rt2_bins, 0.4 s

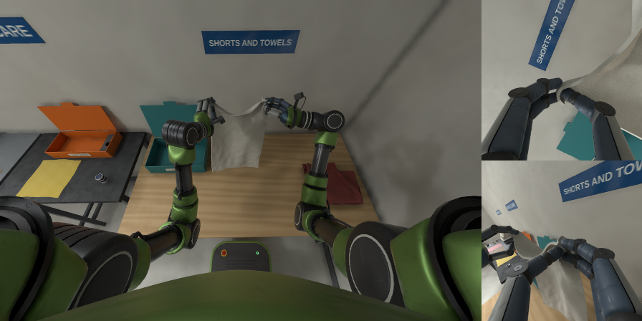R 623 -102 522, 70 71 -9, 69 -70 -18, 0, tips 0 -6 141, 12 7 144, -12 5 144. L 619 114 521, 99 -13 -3, -8 -34 -94, 0, tips 0 5 141, 12 -7 144, -12 -6 143. Base. Head 0 58. Camera 103 0 937, 53 0 -85, 0 -100 0

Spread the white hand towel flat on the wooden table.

0 176 133 128 128 128 130 255 128 128 128 128 128 128 128 128 128 176 135 128 128 128 128 255 128 128 128 128 128 128 128 128 128 128 128 128 128 128
